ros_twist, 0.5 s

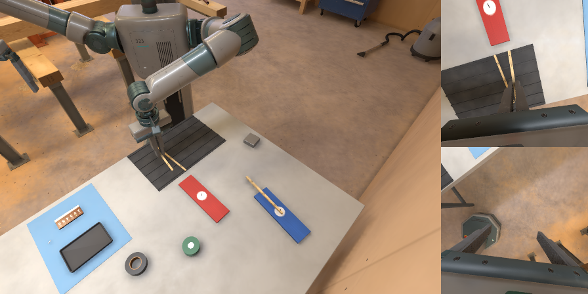R 420 -458 1088, 0 0 -100, 0 -100 0, 128. L 603 28 911, 0 0 -100, 54 -84 0, 6. Base. Camera 1165 210 1608, -63 5 -77, 8 100 0

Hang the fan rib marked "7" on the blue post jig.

right_twist: {linear: {x: 0.000, y: 0.000, z: 0.000}, angular: {x: 0.00, y: 0.00, z: 0.00}}
right_gripper: {position: 0.128}
left_twist: {linear: {x: 0.098, y: 0.194, z: 0.001}, angular: {x: -0.01, y: 0.00, z: 0.00}}
left_gripper: {position: 0.006}
cmd_vel: {linear: {x: 0.000, y: 0.000}, angular: {z: 0.000}}
